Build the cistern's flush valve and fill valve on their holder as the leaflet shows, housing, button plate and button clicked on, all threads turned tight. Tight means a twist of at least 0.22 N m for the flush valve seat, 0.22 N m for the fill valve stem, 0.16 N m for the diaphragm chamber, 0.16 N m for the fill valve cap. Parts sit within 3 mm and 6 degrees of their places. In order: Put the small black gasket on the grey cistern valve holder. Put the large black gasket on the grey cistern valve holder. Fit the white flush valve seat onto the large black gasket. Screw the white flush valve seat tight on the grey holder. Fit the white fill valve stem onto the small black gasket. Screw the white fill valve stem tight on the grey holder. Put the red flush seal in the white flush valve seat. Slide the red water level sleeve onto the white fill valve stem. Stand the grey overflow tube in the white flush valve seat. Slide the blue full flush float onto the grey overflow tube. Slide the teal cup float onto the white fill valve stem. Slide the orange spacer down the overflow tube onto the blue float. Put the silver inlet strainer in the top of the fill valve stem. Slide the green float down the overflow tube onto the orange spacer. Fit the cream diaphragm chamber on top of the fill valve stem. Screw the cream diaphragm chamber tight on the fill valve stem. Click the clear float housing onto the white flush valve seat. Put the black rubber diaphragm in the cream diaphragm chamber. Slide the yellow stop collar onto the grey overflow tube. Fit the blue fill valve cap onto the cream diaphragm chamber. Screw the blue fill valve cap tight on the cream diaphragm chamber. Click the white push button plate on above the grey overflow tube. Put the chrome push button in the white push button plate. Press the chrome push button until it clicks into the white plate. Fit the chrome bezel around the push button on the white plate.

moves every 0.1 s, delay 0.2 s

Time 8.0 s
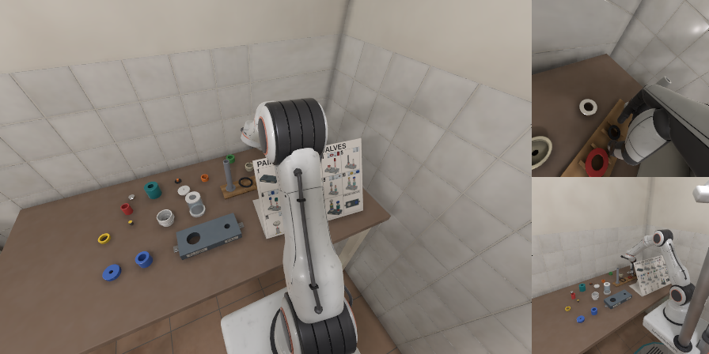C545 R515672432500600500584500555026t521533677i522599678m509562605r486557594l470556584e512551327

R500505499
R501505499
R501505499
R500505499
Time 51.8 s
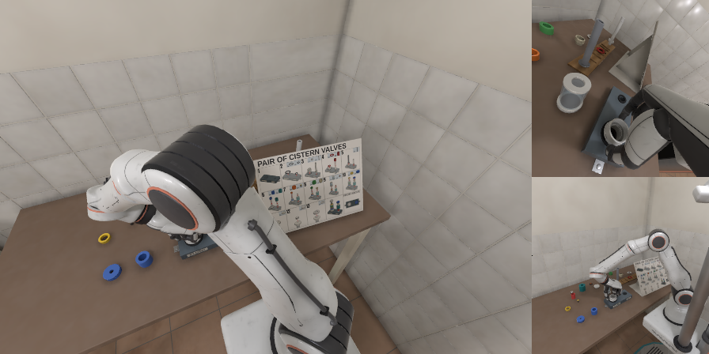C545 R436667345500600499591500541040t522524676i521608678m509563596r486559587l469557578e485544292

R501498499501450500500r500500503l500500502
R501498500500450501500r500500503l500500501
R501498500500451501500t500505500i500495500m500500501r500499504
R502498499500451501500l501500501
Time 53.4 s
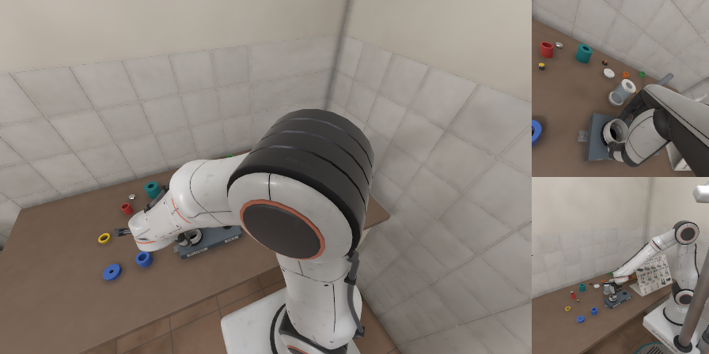C545 R436667346499600500514500599031t521530676i521602678m509562598r486557588l470556579e507533281

R501500500499558499500
R501500500499558499500i501489498m500501496r500501496l500501497
R501500499499557499500
R501500499499556500500
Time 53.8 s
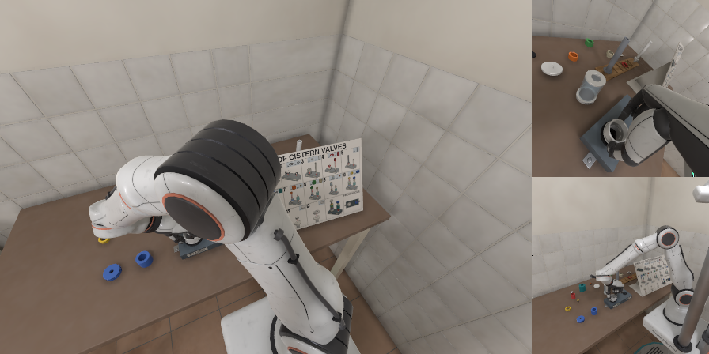C545 R436667346499600501583500556030t521530676i521603678m509562593r486558583l469558575e488541289

R501500500499557500500m500502498r499502499l500501499
R501500500498557501500t500509499i501491499m500501499
R501500499498544501500t500504500i500496500r500501500
R501500499499527501500t500499500i500501500m500499501r501499500l500499501
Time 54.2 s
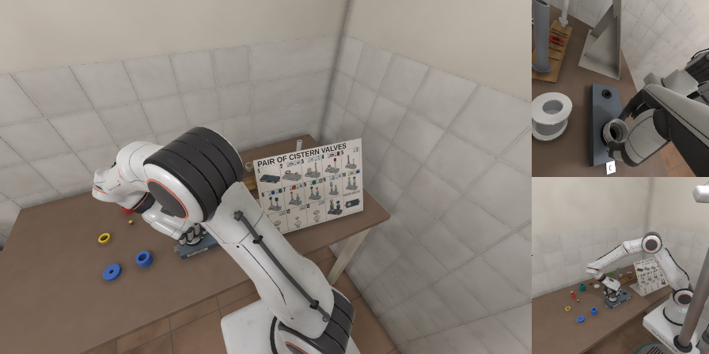C545 R436667345501600502597500474031t522530676i521602678m509563590r486559580l469559573e478551302

R501500499499497501500m500499501
R501500500499468501500t500499500i500502500r500499500
R501499499500453500500t500498500i500502500
R501498499500449500500t500496500i500504500l501500500
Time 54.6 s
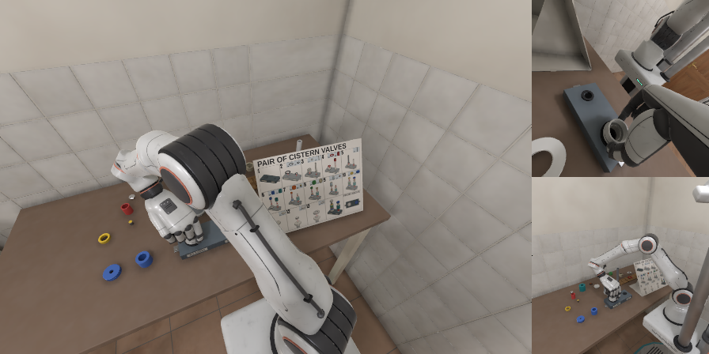C545 R436667345501600500580500441033t522529677i521604678m509563590r487559580l468559573e478553307

R501498500500448500500t500496500m500499507r500499506l500500503
R501498501501448500500m500499508r500499505l500500505
R501498500501449500500t499499500i500501500m500500509r499499510l501499504
R501498499501449500500t499499500m500500508l502496505
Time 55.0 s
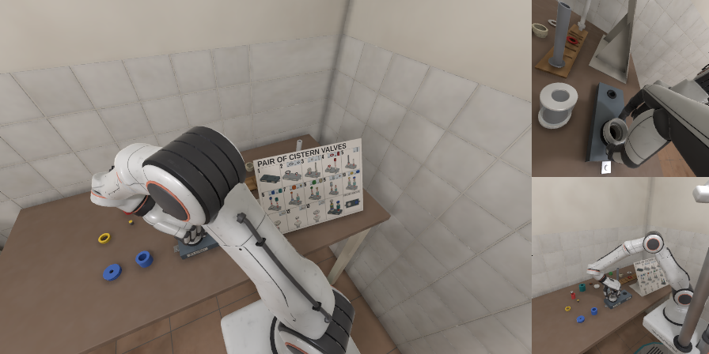C545 R436667345499600499600501509038t522525677i521608678m509562592r486558582l469558574e481547297

R500498499501448500500r500500506l502497505
R500498499501449500500m499500504r500500503
R501498499501449500500l500500502
R501498500501450501500t500502500i500499500m500500501r500500501l500501502
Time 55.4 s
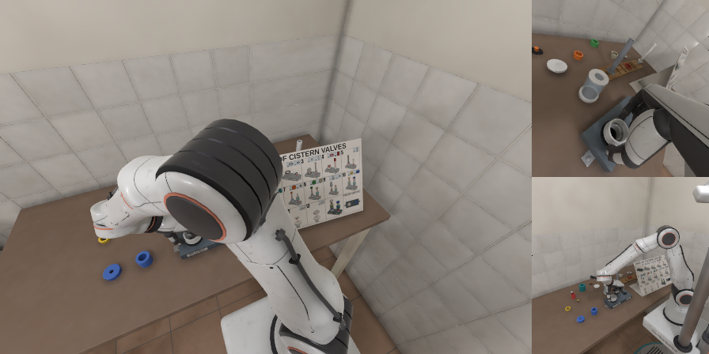C545 R436667346500600499565501576040t521524677i521609678m509562604r486557592l470555581e493539287

R501498499500450501500t500506500i500495500
R502498499500453501500
R502498499501464501500t500505500i500495500
R502498499501483502500t500505500i500495500
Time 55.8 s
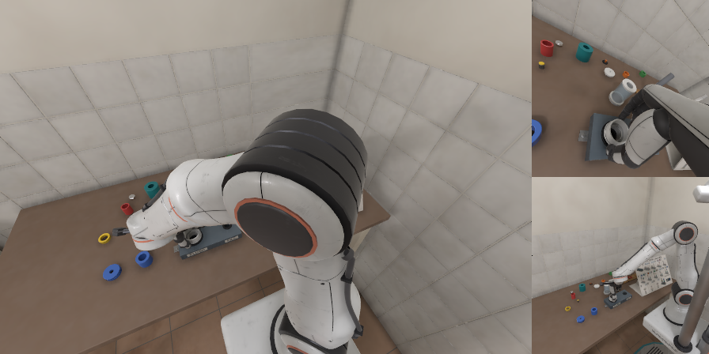C545 R436667346501600499495501600037t521526677i521607678m509562605r486557594l470556584e510533280

Ri500499500
Rt500502499i500496499r500500499
Rt501505499i501492499m500500497r500500497l500500498
R500499500500511500500t501509498i501489498m500499495r500500496l501500496
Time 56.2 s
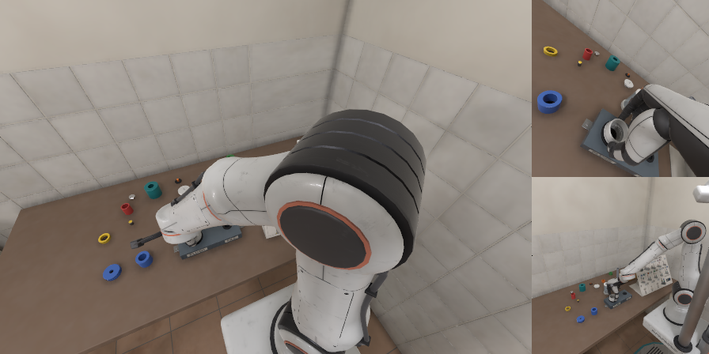C545 R436667346500600500463500593031t521531677i521604678m509562605r486557594l470556584e517532278

R500499500500530500500r500500496l501501496
R500499500500543500500t501510498i501489498m500500495r500500496l501501496
R500499500500549499500m500500495r500500496l501501497
R500499500500553499500m500500496r500501496l500501497
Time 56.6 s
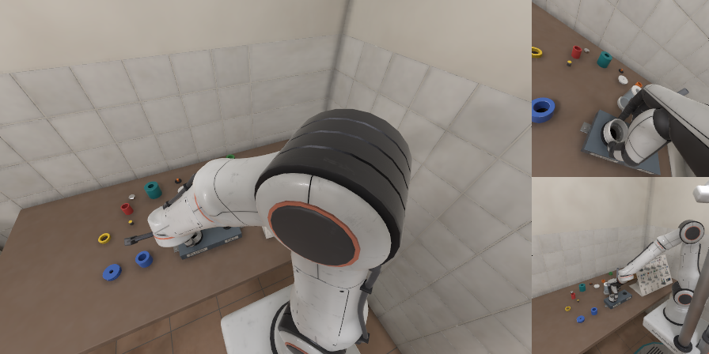C545 R436667346499600500483500599029t521531676i522602678m509561601r486557590l470556581e513532279

R501499500500556499500i501490498m500500496r500501496l500501497
R501499500499556499500m500500496r500501496l500501497
R501500499499558499500m500500496r499501496l500501497
R501500499499558499500m500501497l500501497
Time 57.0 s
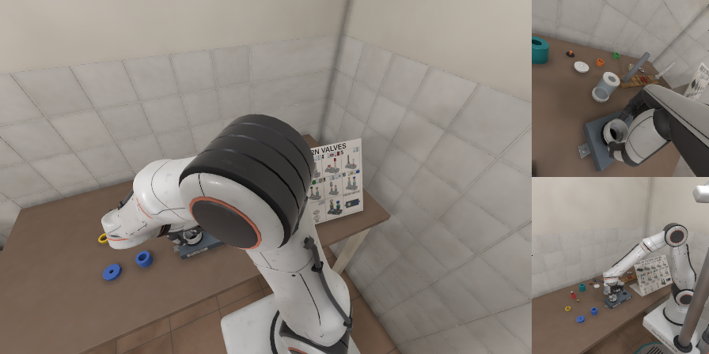C545 R436667346499600501557500582030t521531676i522602678m509561595r486558585l470558576e496537285

R501500499499557500500m500502498r499502498
R501500499499557500500
R501500499499556500500t501510499m500502498r500502499l500500499
R501500499498554501500t501508499i501493499m500501499
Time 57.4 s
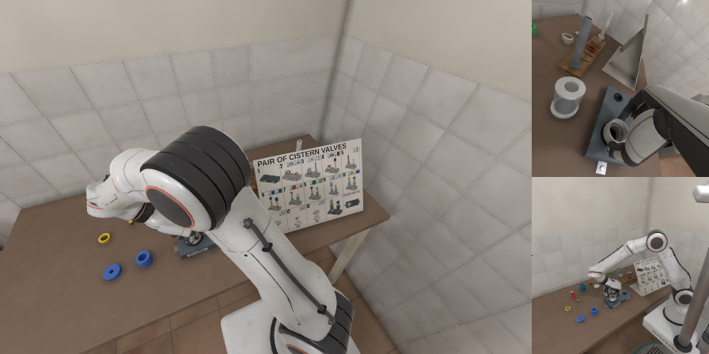C545 R436667345500600502600500509030t521531676i522602678m509562591r486559581l469559573e481547296

R501500499498539501500t500503500i500498500m500499500r500500499
R501499499499519501500t500499500i500501500m500499501r500499500l500500501
R501499499499488501500t500499500i500501500
R501500499499463501500t500498500i500502500
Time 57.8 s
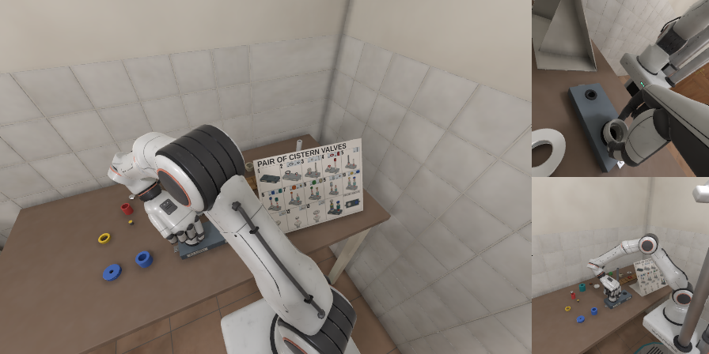C545 R436667345501600501580500440031t521531676i522603678m509563589r486560580l469559572e478553307

R501499499499451500500t500498500i500502500l501500500
R501498500500448500500t500496500i500504500m500499503r500499502l501499502
R500498500501449500500m500499508r500497504
R500499499501448500500t500497500m500500509r500498508l502496505
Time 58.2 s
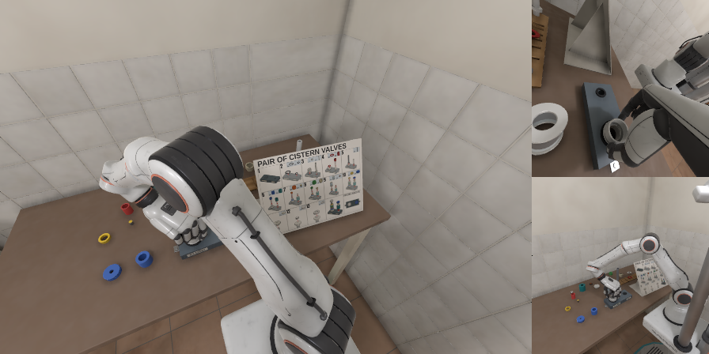C545 R436667345500600499597500477035t522528676i522605678m509563590r486559580l468559573e479551302

R501498499501449499500m500500509r500499506l501498507
R501498500501449500500m500500507r500500504l500499504
R501498500501449500500r500500503l500500502
R501498499501449500500m500500502r500500503l501500502
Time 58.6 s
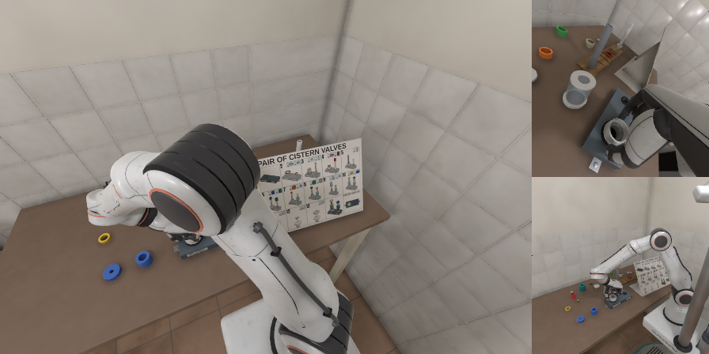C545 R436667346500600499586500550039t522524677i522608678m509562600r486557588l470555579e486542291

R500498499501448501500m500500501r500500503
R501498499500449501500t499504500i499497500r500500503l501500504
R502498499500451501500t499506500i499495500l500500503
R501498499501454501500i500495500
